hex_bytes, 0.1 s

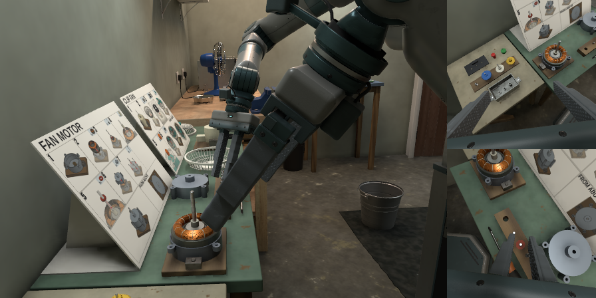R -23 324 807, -29 88 -37, -79 0 62, 28. L 16 168 363, -51 82 27, 48 0 88, 128. Base. Camera 403, -2 30 95, 100 5 0

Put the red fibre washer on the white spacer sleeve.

7F87FF813800800800C8D800800800800800800000800800800
